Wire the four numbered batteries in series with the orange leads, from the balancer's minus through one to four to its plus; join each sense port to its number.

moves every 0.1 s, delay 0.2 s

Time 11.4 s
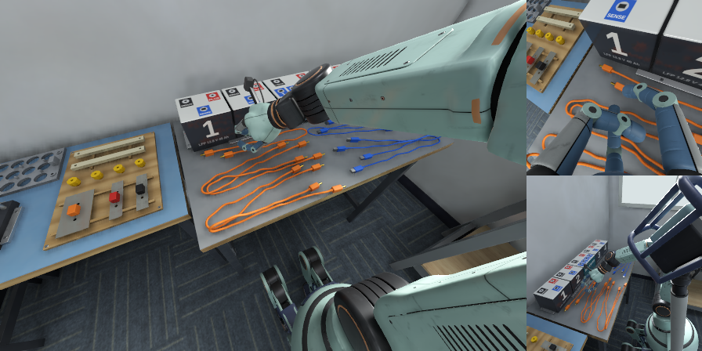C553 R480583346432565534573558535032t500529602i519511647m481511647e548504249

R486507498485517510500
R486508499485518509500
R487509499485518509500
R488510499485517509500
R487511500485516509500
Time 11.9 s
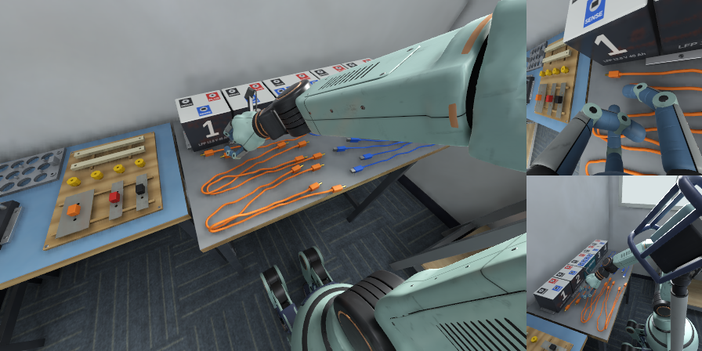C553 R473587345433564537567574492032t500529602i519511647m481511647e549504253

R486515502491510505500
R486517503
R491511502
R497504501500500500500
hold
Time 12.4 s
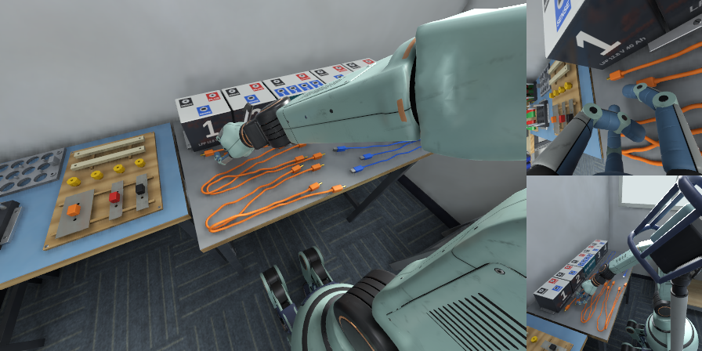C553 R466594345434565539556576467032t500529602i519511647m481511647e547505259

hold
Ri509505500m491505500
hold
Ri508505500m492505500
hold
hold
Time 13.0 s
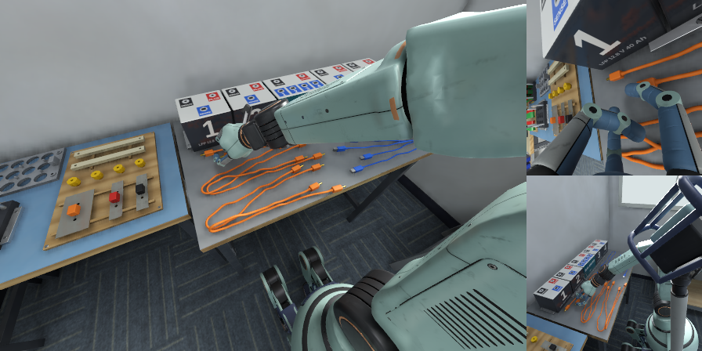C553 R465595346434565539556576467040t500529602i524514647m476514647e546506260

hold
hold
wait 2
R493503503
R485505507
R478508511
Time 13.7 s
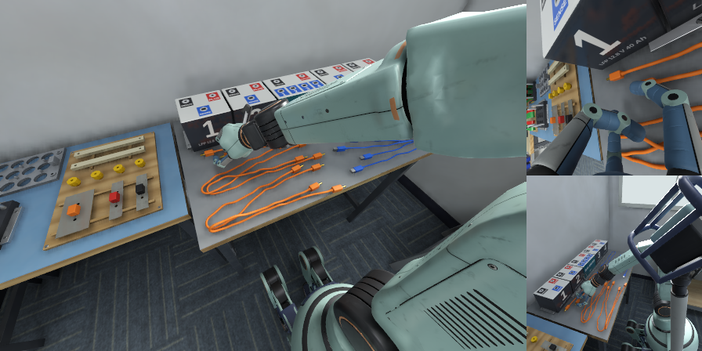C553 R465595346434565539556576467046t500528602i528516647m472516647e546506260

R474510513
R473514513500499501500
R475516512
R483515508
R490513504
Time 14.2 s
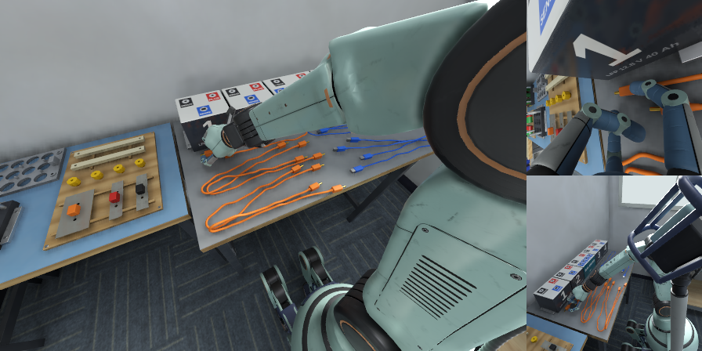C553 R453600351434565538556576467046t500529602i528516647m472516647e539509271

R498508497
R503503490i499501500
R505501486i497504500
R506501486500500500500i495506500
R506501486i494508499m499501500
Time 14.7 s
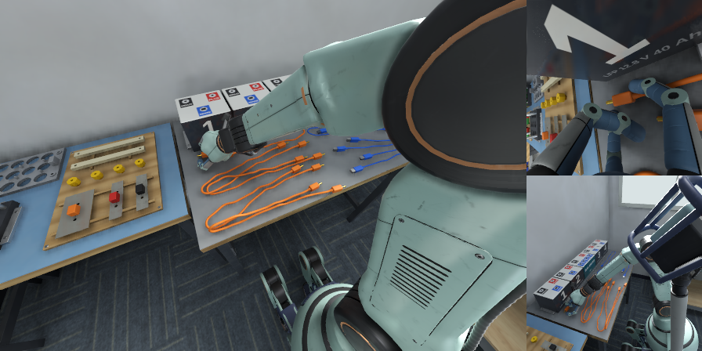C553 R449605351433564538555577468046t500529602i529514647m473515646e535511275

R505501487i494509499
R503501491i496510499
R502501496i498509500
Ri501508501
Ri503507502
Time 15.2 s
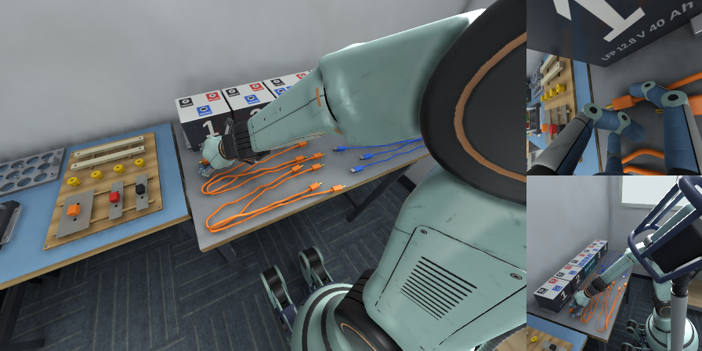C553 R451605345433564539556577469045t500529602i525517646m472516647e538509271

Ri500502502m504498500
Ri499499502
Ri497497502m503498500
Ri495496501
Ri494497499
Ri497500498
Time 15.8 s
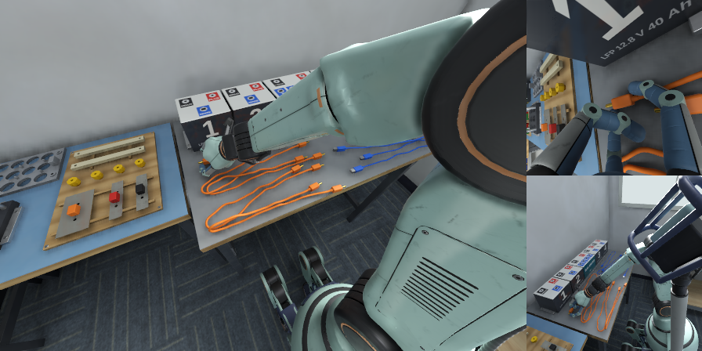C553 R452605345434564538556577468042t500529602i526514648m475514647e538509271

Ri499502498m501500500
Ri501503499m502500500
Ri501504499
Ri502506500
Ri502507500
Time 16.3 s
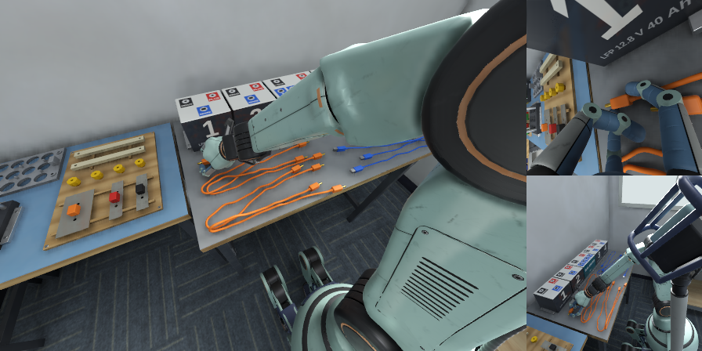C553 R452605345434564538556577468040t500529602i524512647m475514647e538509271

Ri502508501
Ri502508501m499500500
hold
R501501500500496501500i502507502
R501501501500491502500i502506502
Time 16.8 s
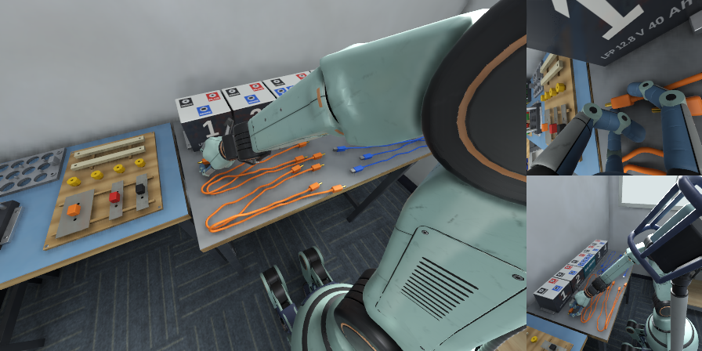C553 R452605345433564538555577468041t500529602i525515646m476514647e538509271

R501501501500490502500i501504502
Ri501502501
Ri502500501
R500500500500500500500i503498500
Ri503497499
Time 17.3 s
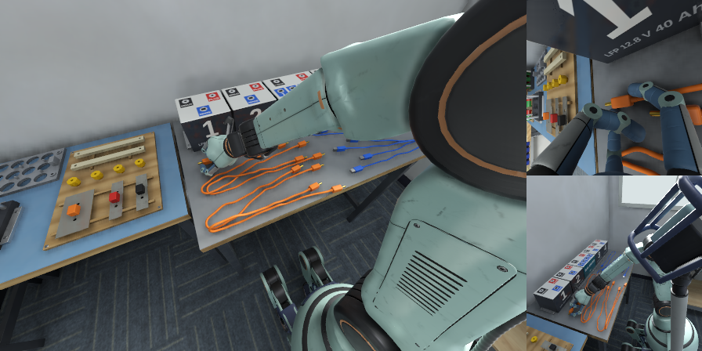C553 R452605345428563531557578474041t500528602i524516647m475514647e538509273

Ri501499499
Ri499500499
Ri499501500
hold
R499501501500496501500i499501500
R499502501500491502500
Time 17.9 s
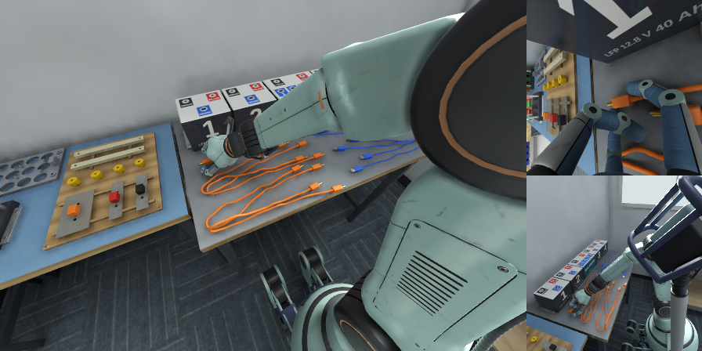C553 R452605345429563531557578474041t500529602i525513646m475514647e538509273

R500501501501487503500
R501501501501484504500
R501501502501482504500
R501501502501482503500
R501500501500486502500
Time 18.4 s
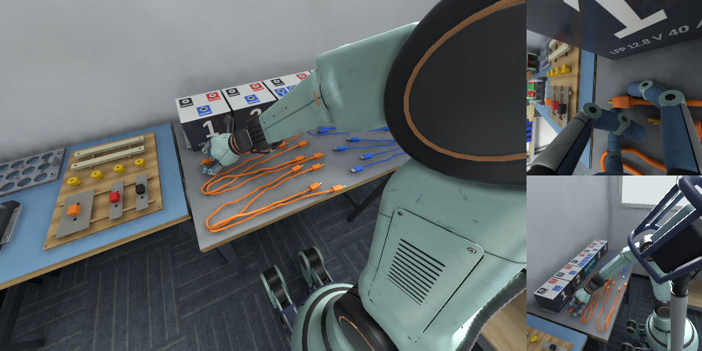C553 R452605345422559518558580486041t500529602i525514646m475514647e536511277

R501500501500489502500
R503501497500494502500
R505501492500498501500
R506500489i500501500m500501500
R506500488i499502501m500502500
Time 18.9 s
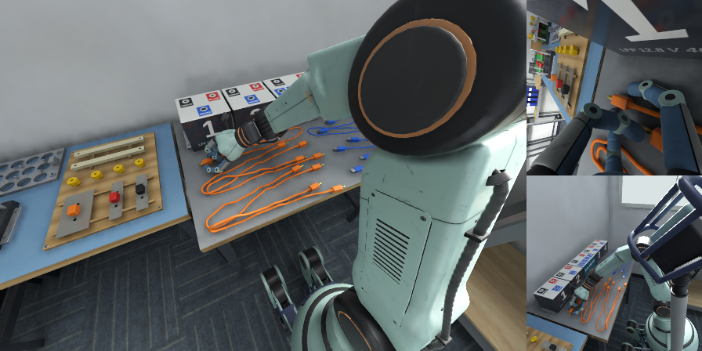C553 R453606344417556499556583500041t500529602i525513646m475513647e534514284

R506500488m500501500
R506500489
R504501492i499502500
hold
Ri499503499
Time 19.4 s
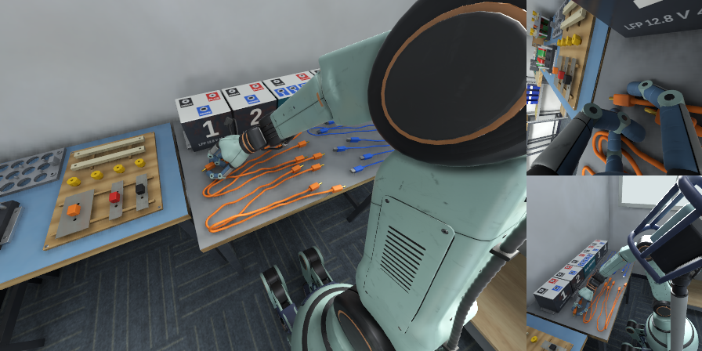C553 R456605338417555499555583500040t500528602i525514647m476514646e536512280

Rm498500501
Ri498504498m498501501
Rm497501501
R500500500500497498500i499504500
R500500501501494496500i500504502m497502501
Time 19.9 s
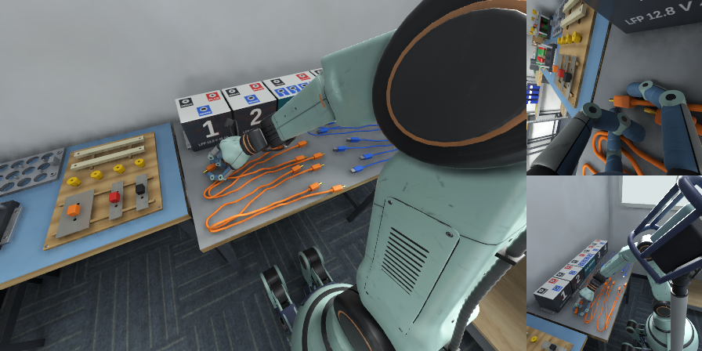C553 R456606337417556499556583500040t500529602i524514645m476514647e536512279

R499500502501491494500i502503503m499502500
R498500502501488492500i503502504m501502500
R498501502502487491500i505500504
R498501502502487491500i507500503m503502499
R498501502502487491500i508501502m504502499
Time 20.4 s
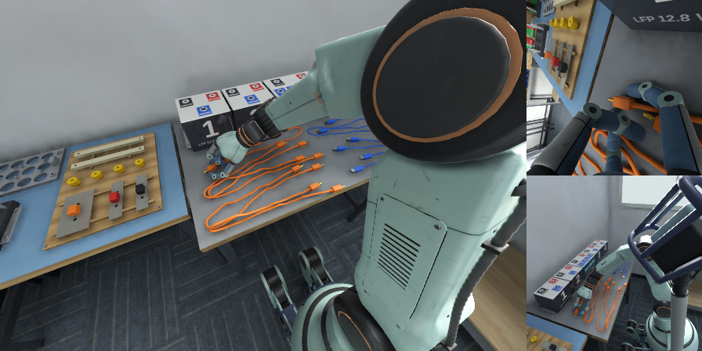C553 R456605338424564488563577511041t500529602i523515647m474514647e535513282

R498501502501487491500i508502500m504502499
R498501502501489492500i506505498
R498501502501491494500i503507497m500502501
R499501501501495497500i499509496m497502502
hold
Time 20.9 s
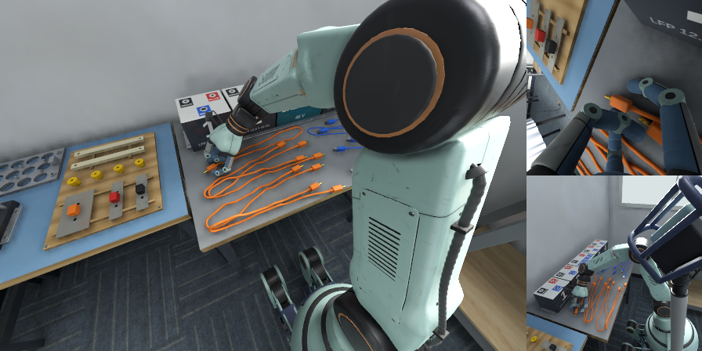C553 R456606338439575475570566528041t500529602i529513647m478514646e532516286

Ri494499502m496500501
Ri491494503m495501501
Ri492493502m495500501
Ri492493502
Ri497497501m498502501
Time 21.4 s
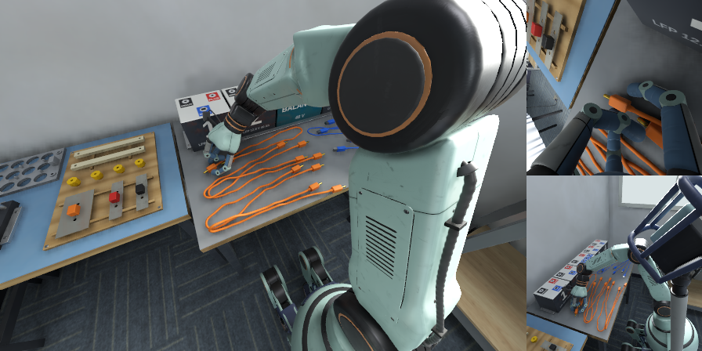C553 R456606338441577474570564531039t500528602i522513646m476513646e531517287

Ri502501501m501503502
Ri504504500m503504502
Ri505504499m504505501
Rm505506500
Rm505507499
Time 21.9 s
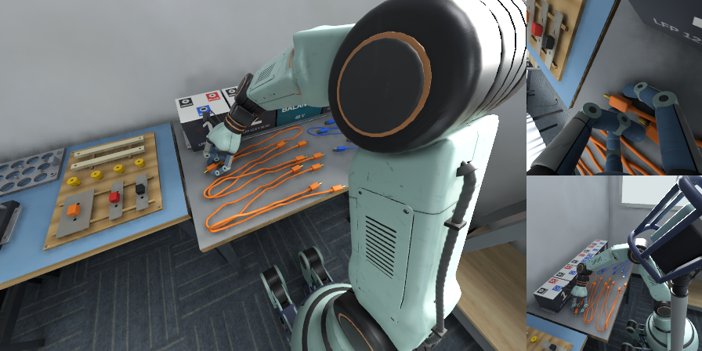C553 R456606338441577474570564531037t500529602i521512647m476512647e531517287

Rm505507499
Rm503507499
Rm500506499
Rm497505500
Rm493504501
Rm490502503
R500497500i501501501m488500504
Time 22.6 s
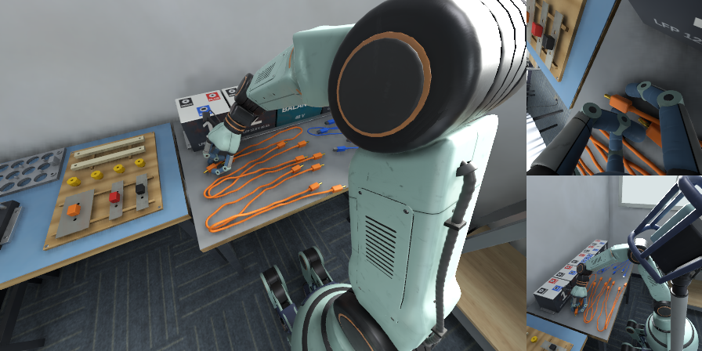C553 R456606338441577474570564531037t500529602i523513646m480515645e531517287

R500493500m489498504
R501494499m494497503
R502497498i499500500m504498500
Rm508500498
Rm508501497
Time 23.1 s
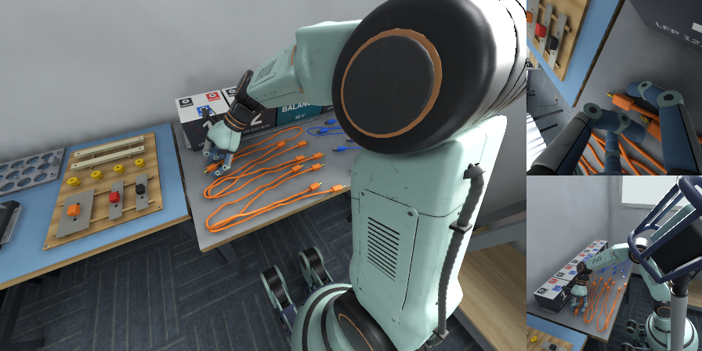C553 R457604338441577474570564531045t500529602i524514647m468513649e531516286

R500500500
Rm502500499
R500500499
R501503499
R501507500
R500506500
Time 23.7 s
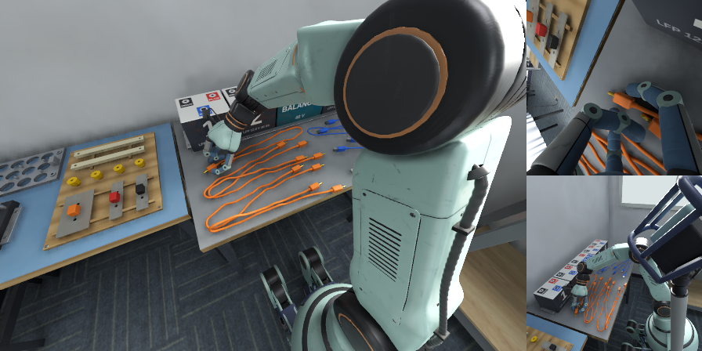C553 R457604338441577474570564531039t500529602i523514647m476513647e532516286

hold
hold
Ri500499499
Ri494496500m507496500
Ri489493500m510494501
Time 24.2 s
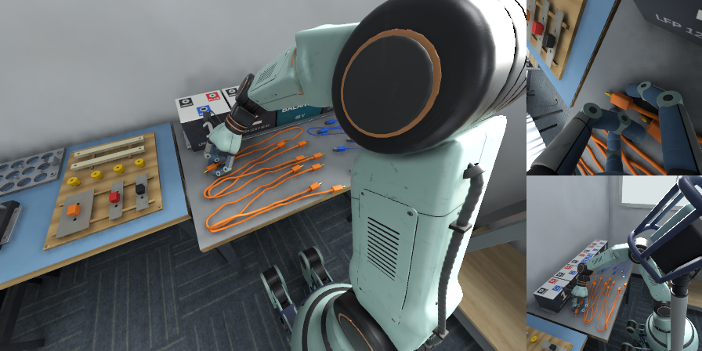C553 R457606337441577474570564531039t500529602i523514647m476513647e531516287

Rm511494500
Ri488493498m512493498
Ri486493496m514492496
Ri485493495m515493495
Ri484495494m517495494
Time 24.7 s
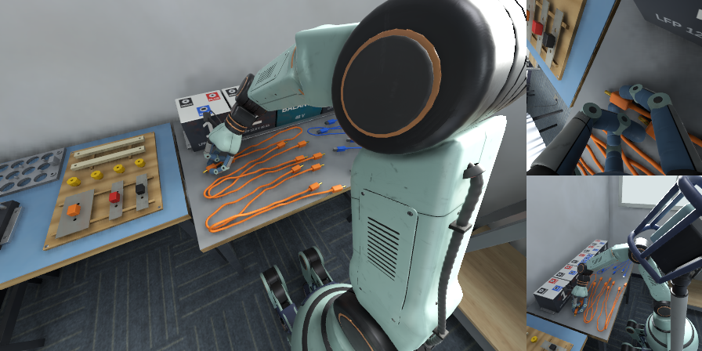C553 R457606337441577474570564531025t500529602i515507648m485508648e531516287

Rm517498494
Ri485498494
Rm516499494
hold
hold
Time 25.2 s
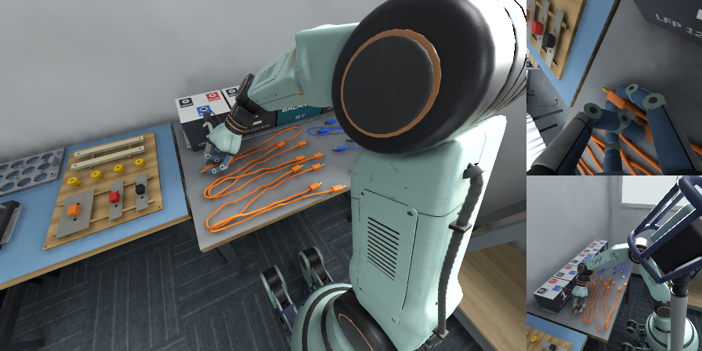C553 R457606337441577474570564531022t500529602i513504648m486503649e531516287

R501487501
R503473502501500500500
R507465503508500503500
R510464505515500506500
R514465507521499507500
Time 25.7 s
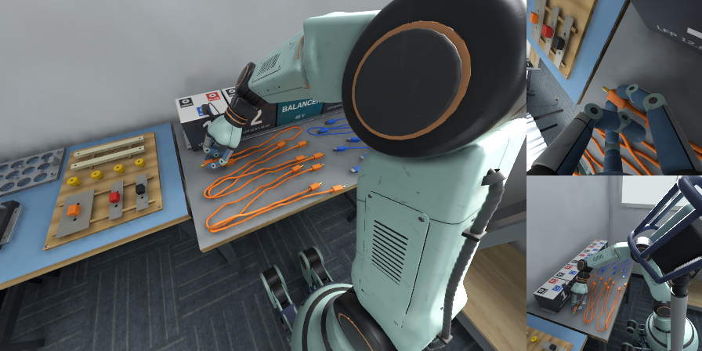C553 R458600338441577475570564531022t500529602i513504648m486503649e533515284

R516470509524498506500
R519473511525498506500
R521475512525498506500
R523477515525497504500
R525479518525496503500
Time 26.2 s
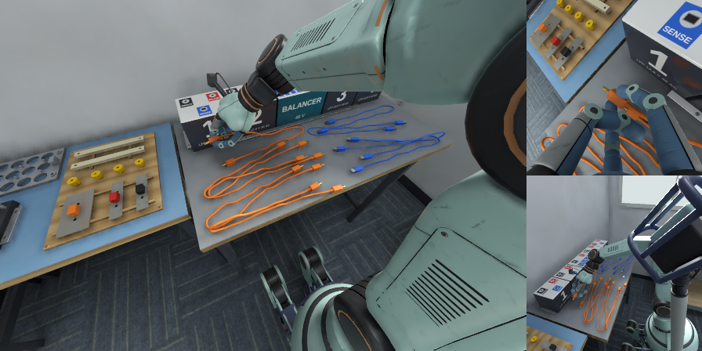C553 R466581344431572506561553559022t500528602i513504648m486503649e542507267

R527481520525495501500
R528483521525494500500
R527485522525493499500
R528487523525492497500
R528489524524492495500
